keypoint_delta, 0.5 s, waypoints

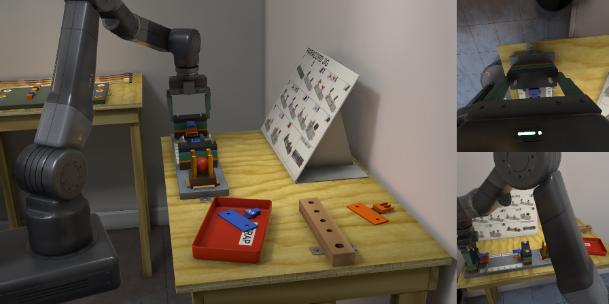R -129 490 1593, 0 100 0, 99 0 15, 99. Base. Camera 1395, -1 36 93, 100 2 0

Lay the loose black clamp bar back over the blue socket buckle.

R500496500489501499511500502 B500500500
